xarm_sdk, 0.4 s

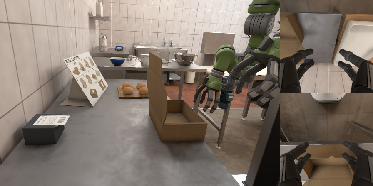R 412 -29 80, 25 -1 -97, 1 100 -1, 92, tips 18 -54 146, 18 54 147, -18 54 147, -18 -54 147. L 505 326 268, 49 0 -87, 0 100 0, 66, tips 19 41 143, 18 -41 143, -18 -41 143, -18 41 143. Base. Camera 846 730 404, -14 -93 -33, -99 13 5
right.set_servo_cartesian([412.0, -29.1, 80.1, -179.4, 14.2, 179.7])
right.set_gripper_position(619)
right.move_thumb(17.9, -54.1, 146.4)
right.move_index(18.4, 53.7, 146.7)
right.move_middle(-18.4, 53.9, 146.5)
right.move_ring(-18.4, -54.0, 146.8)
left.set_servo_cartesian([504.6, 325.8, 267.6, 179.8, 29.4, 179.9])
left.set_gripper_position(446)
left.move_thumb(18.7, 40.9, 142.8)
left.move_index(18.4, -41.3, 142.6)
left.move_middle(-18.4, -41.4, 142.9)
left.move_ring(-18.4, 40.7, 143.0)
base.move(0.0, 0.0, 0.0)

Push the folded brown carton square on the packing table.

right.set_servo_cartesian([425.9, -9.3, 22.3, -179.9, 14.0, 180.1])
right.set_gripper_position(620)
right.move_thumb(18.0, -54.2, 146.4)
right.move_index(18.4, 54.0, 146.7)
right.move_middle(-18.4, 54.2, 146.5)
right.move_ring(-18.4, -54.3, 146.7)
left.set_servo_cartesian([504.6, 325.8, 267.7, 179.8, 29.4, 179.9])
left.move_thumb(18.8, 41.0, 142.8)
left.move_index(18.4, -41.5, 142.5)
left.move_middle(-18.4, -41.2, 142.9)
left.move_ring(-18.4, 40.6, 143.1)
base.move(-0.1, 0.0, 0.0)
